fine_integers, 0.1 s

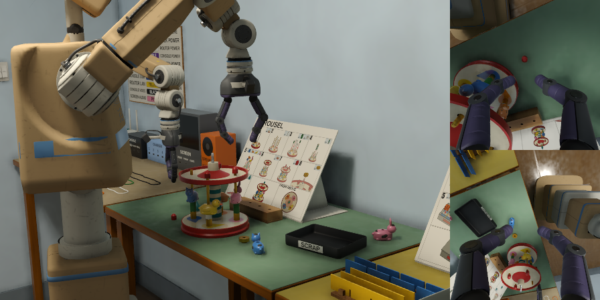R 371 -109 1111, 0 0 -100, -100 4 0, 37, tips 0 -27 145, 0 27 146. L 290 392 919, -1 0 -100, 0 100 0, 29, tips 0 23 146, 0 -23 147. Base. Camera -39 -1503 1356, 25 95 -18, 96 -26 -3
37068,-10879,111088,-21742,22638,12,3720,0,-2688,14544,0,2692,14620,28997,39216,91945,25,-31315,-2,2926,0,2319,14563,0,-2267,14696,0,0,0

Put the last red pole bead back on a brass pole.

37052,-10860,111082,-21753,22644,6,3771,0,-2711,14550,0,2768,14618,29012,39156,86887,79,-31395,-17,2928,0,2303,14545,0,-2258,14702,-4,5,4
